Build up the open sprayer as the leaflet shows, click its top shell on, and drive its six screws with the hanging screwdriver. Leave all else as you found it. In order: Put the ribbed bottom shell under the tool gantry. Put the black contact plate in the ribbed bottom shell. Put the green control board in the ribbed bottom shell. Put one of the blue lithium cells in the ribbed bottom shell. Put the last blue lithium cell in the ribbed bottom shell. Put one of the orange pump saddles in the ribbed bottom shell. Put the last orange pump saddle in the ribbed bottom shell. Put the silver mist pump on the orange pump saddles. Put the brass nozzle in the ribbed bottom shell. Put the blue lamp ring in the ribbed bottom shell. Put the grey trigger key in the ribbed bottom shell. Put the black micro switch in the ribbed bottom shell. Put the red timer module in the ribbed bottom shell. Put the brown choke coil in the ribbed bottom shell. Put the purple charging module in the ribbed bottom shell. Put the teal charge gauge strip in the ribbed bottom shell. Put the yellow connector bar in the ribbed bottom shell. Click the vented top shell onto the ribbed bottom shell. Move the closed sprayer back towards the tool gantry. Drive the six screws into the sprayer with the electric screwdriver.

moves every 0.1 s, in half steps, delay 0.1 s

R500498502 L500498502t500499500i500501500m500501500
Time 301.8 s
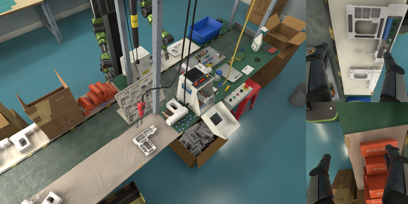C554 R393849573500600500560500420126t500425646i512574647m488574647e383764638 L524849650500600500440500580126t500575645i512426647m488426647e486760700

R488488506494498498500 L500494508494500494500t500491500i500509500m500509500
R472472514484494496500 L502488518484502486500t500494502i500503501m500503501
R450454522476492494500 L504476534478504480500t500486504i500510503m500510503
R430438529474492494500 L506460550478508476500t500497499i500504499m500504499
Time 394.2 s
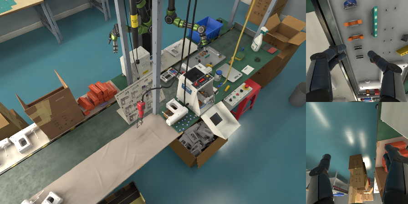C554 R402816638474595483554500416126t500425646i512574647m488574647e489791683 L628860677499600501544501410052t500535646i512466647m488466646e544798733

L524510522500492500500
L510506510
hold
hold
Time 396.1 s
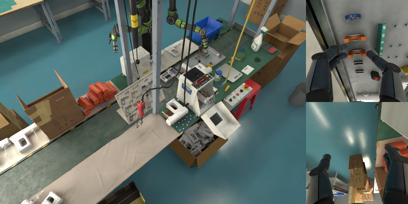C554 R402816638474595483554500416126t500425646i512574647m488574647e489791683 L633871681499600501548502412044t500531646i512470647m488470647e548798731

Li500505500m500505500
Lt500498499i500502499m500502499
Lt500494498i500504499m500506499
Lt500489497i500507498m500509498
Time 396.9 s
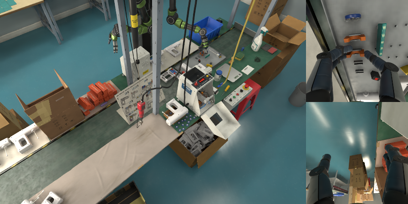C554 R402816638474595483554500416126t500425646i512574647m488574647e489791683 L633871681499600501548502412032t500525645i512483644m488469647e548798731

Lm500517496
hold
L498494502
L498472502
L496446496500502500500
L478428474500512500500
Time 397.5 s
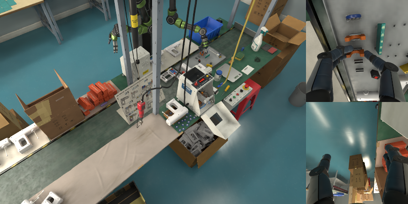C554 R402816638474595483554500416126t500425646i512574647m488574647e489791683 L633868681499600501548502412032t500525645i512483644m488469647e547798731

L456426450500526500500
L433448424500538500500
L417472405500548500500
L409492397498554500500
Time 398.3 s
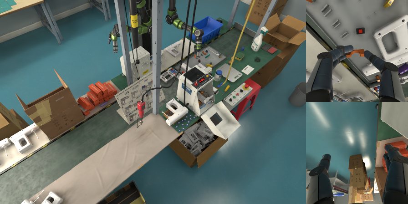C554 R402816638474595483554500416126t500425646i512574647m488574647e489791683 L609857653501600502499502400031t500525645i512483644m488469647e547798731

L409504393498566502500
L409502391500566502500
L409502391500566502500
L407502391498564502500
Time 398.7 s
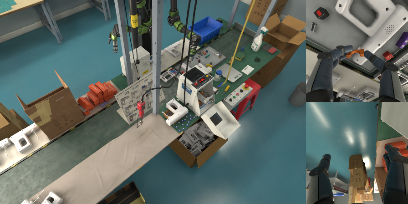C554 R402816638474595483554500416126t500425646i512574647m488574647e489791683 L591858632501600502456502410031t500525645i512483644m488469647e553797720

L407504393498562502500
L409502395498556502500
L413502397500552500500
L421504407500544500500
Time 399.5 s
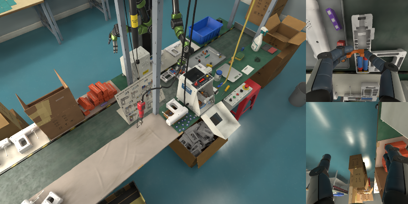C554 R402816638474595483554500416126t500425646i512574647m488574647e489791683 L565861602501600501417502445031t500525645i512483644m488469647e556790695

Lt500491498
hold
hold
hold
hold
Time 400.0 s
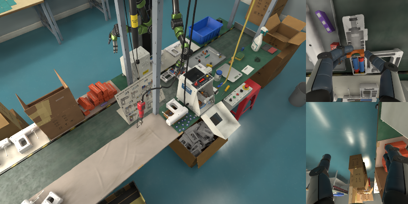C554 R402816638474595483554500416126t500425646i512574647m488574647e489791683 L563862600501600501415501447032t500525645i512483644m488469647e556788691

Lt500492498
hold
Li500499501m500516496
hold
Lt500493499
Lm500515496
hold
L500500502500502498500t500493498i500499500m500512497
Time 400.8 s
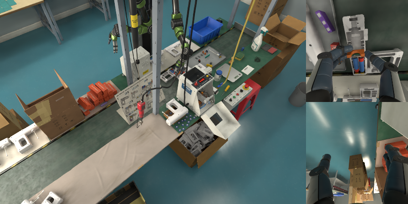C554 R402816638474595483554500416126t500425646i512574647m488574647e489791683 L563862600501600501415501447033t500526645i512482645m488470647e556788691

L498504500502504496500
L494508498504506494500t500493498m500511497
L494512498504504494500m500512497
L494514500t500492498m500513497
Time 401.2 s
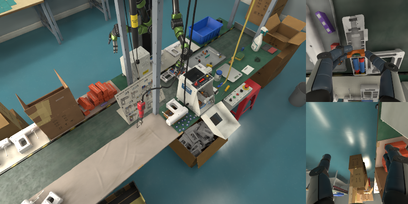C554 R402816638474595483554500416126t500425646i512574647m488574647e489791683 L562863600503600502414503448033t500526645i512481645m488470646e556787690

L498516502t500491498i500501500m500514497
L500518502
L500518502t500490498i500502500m500515497
L500516502t500491498
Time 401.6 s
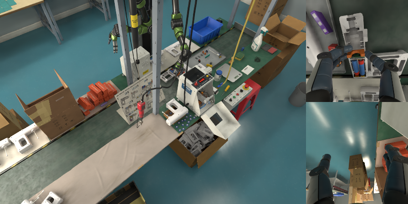C554 R401816638474595483554500416126t500425646i512574647m488574647e489791683 L562866600505600503414506449033t500526645i512482645m488470646e556786688

L500510500m500513497
Lt500493498i500499500m500512497
Lt500494499i500497501m500511498
Lt500495499m500510498
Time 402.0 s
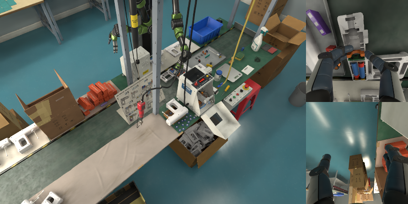C554 R402816638474595483554500416126t500425646i512574647m488574647e489791683 L562868599505600503414505449032t500526645i512483645m488470647e556786687

hold
Lt500495499i500498500
Lm500509498
Lm500510498
L500500504i500501500m500511498
Lt500493498m500512497
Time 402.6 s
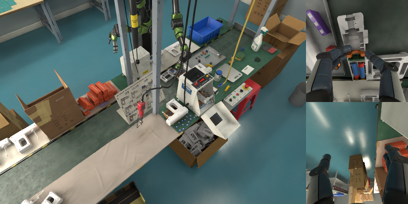C554 R402816638474595483554500416126t500425646i512574647m488574647e489791683 L562868599505600503414505449035t500526646i512479646m488470647e556786687

Lt500492498i500502499m500513497
hold
Lt500493498m500511498
Li500499500
Lt500497499i500499500m500505499
Lt500501500i500500501m500501500
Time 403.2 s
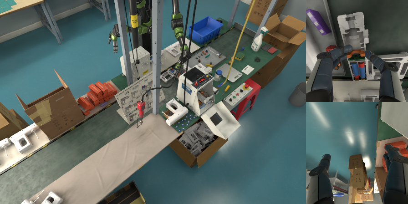C554 R402816638474595483554500416126t500425646i512574647m488574647e489791683 L562868600505600503414505449033t500526646i512481645m488470647e556786687

Lt500502500i500499500m500499500
Lt500503500i500497500m500498500
Lt500503500i500496500m500496500
Lt500507500i500490501m500494500
Lt500505500i500490501m500496500
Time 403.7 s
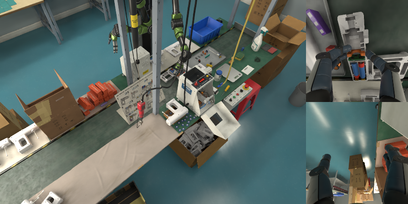C554 R402816638474595483554500416126t500425646i512574647m488574647e489791683 L562868600505600503414505449040t500530646i512478645m488467647e556786687

Li500491501m500501500
hold
hold
L500494502
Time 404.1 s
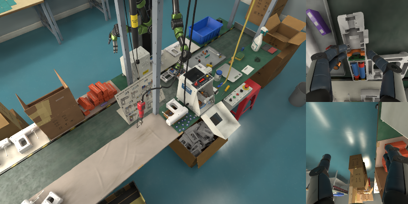C554 R402816638474595483554500416126t500425646i512574647m488574647e489791683 L562868600505600503414505449050t500534646i512468646m488466647e556786687

L502486504
L502478504
L502472504
L500476502
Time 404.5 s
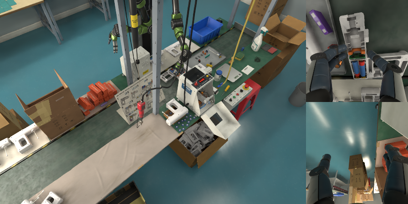C554 R402816638474595483554500416126t500425646i512574647m488574647e489791683 L562866600505600503414505449050t500534646i512467646m488466647e556787688

L500484502
hold
hold
hold
L512484516500494500500t500501500i500498501
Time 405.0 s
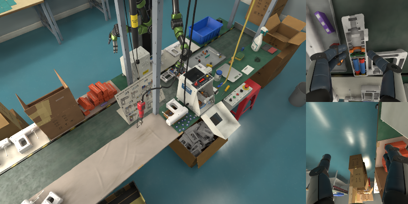C554 R402816638474595483554500416126t500425646i512574647m488574647e489791683 L562863600505600503414505449050t500534646i512467646m488466647e555787689

L526470534500488500500
L552472562500476500500i500499500
L571484585498466500500
L587494603498456500500
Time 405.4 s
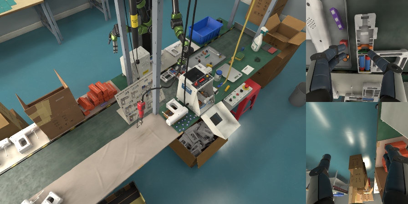C554 R401816638474595483554500416126t500425646i512574647m488574647e489791683 L568860606504600503419505441052t500535646i512466647m488466647e556790695

L591498609498450500500
L593500609498446500500
L591500609498444500500
L591500609498440498500
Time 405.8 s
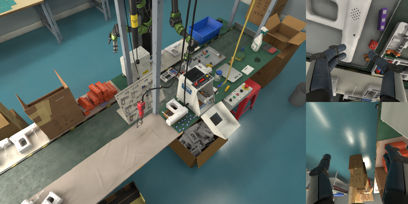C554 R402816638474595483554500416126t500425646i512574647m488574647e489791683 L585859625502600503440504420052t500535646i512466647m488466647e555795712

L591498609498438498500
L593498611498438498500
L593500611500438500500
L593500609500438500500
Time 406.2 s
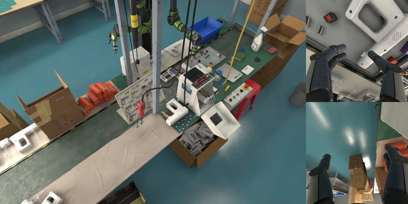C554 R402816638474595483554500416126t500425646i512574647m488574647e489791683 L601859644502600502474502404052t500535646i512466647m488466647e551798725

L593500609500438500500
L593500609500440500500
L593500609500442500500
L591500607500446498500
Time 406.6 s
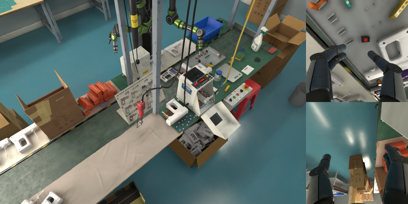C554 R402816638474595483554500416126t500425646i512574647m488574647e489791683 L618859662500600501511501401052t500535646i512466647m488466647e547798731

L589500605502450498500
L581502595502458498500
L571506583502466500500
L556512564502476500500
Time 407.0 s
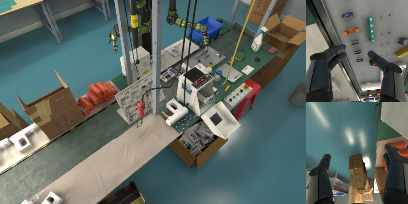C554 R402816638474595483554500416126t500425646i512574647m488574647e489791683 L635860681499600501541501409052t500535646i512466647m488466647e549798731

L542516548502482500500
L524512528
hold
hold
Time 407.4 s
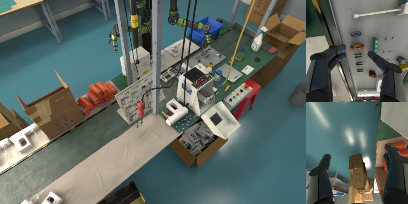C554 R402816638474595483554500416126t500425646i512574647m488574647e489791683 L640862688498600501548502412052t500535646i512466647m488466647e551798730

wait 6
L498500500
hold
hold
L498498500
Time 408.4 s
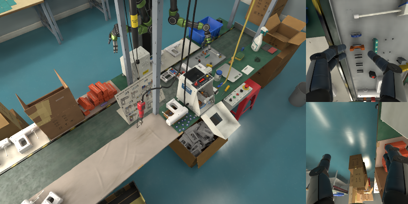C554 R402816638474595483554500416126t500425646i512574647m488574647e489791683 L640862687499600502548502412052t500535646i512466647m488466647e551798730

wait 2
L498518500
L498536502
L500546502
L500542502
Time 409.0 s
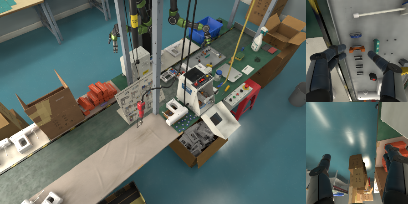C554 R402816638474595483554500416126t500425646i512574647m488574647e489791683 L640867688499600502548502412052t500535646i512466647m488466647e552798730

L498526500
L498512500
hold
hold
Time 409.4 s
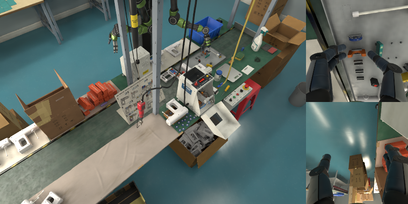C554 R402816638474595483554500416126t500425646i512574647m488574647e489791683 L640871687499600502548502412052t500535646i512466647m488466647e552798730

hold
Lt500495500i500505500m500506500
hold
Lt500495500i500505500m500506500
Lt500495500i500505500m500505500
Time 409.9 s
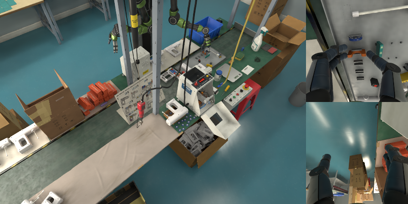C554 R402816638474595483554500416126t500425646i512574647m488574647e489791683 L640871687499600502548502412044t500531646i512470647m488471647e552798730

Lt500499500i500505500m500501500
Lt500496499i500502500m500504499
Lt500491497i500505498m500509497
Lt500487496i500507498m500512497
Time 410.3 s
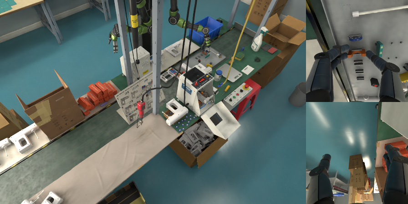C554 R402816638474595483554500416126t500425646i512574647m488574647e489791683 L640871687499600502548502412039t500529645i512474647m488472647e552798730

Lm500512497
Lt500488497i500505499m500514496
Lm500516496
Lt500490498
hold
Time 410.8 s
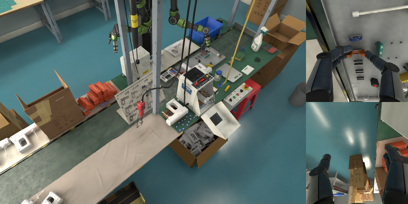C554 R402816638474595483554500416126t500425646i512574647m488574647e489791683 L640871687499600502548502412033t500526644i512481644m488470647e552798730

hold
L498472502
L496446496498502498500
L480426476498512498500
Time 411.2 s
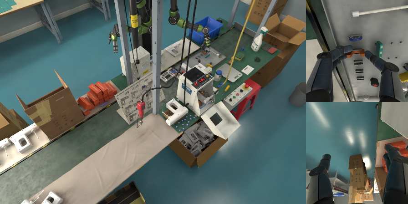C554 R402816638474595483554500416126t500425646i512574647m488574647e489791683 L640869687499600501548502412033t500526645i512482644m488470647e552798730

L458426450500522500500
L437446424500534500500
L423470405500540500500
L413490395500546502500
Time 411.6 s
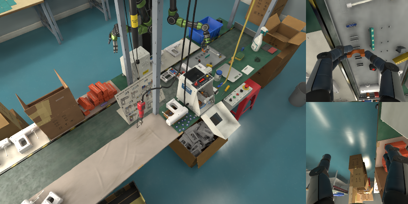C554 R402816638474595483554500416126t500425646i512574647m488574647e489791683 L635858680500600501538501408033t500526645i512482644m488470647e549798730

L413498393500550502500
L413502391498554502500
L413504391498556502500
L411502391498558500500
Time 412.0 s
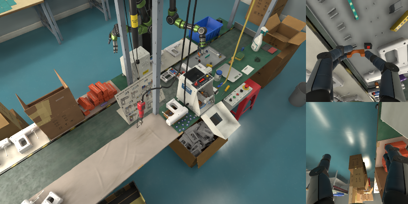C554 R402816638474595483554500416126t500425646i512574647m488574647e489791683 L618857659500600502505502400033t500526645i512482644m488470647e549798729

L411502391498558500500
L413502391498560502500
L413502391498560502500
L413502391498560502500
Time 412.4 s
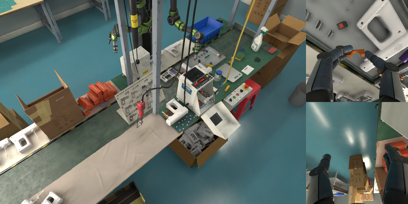C554 R402816638474595483554500416126t500425646i512574647m488574647e489791683 L604858643501600502475502403033t500526645i512482644m488470647e552798724

L413502391498558502500
L413502391500556502500
L413502393500554500500
L413502393498550500500
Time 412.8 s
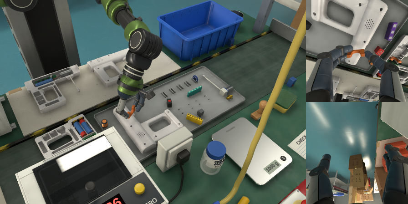C547 R299618427472595486544500410126t500425646i512574647m488574647e391593462 L482660391501600502431502428033t500526645i512482644m488470647e462596481

L406502407498544502500
L415504416498538502500
L428508429500530502500
L444512445500522500500
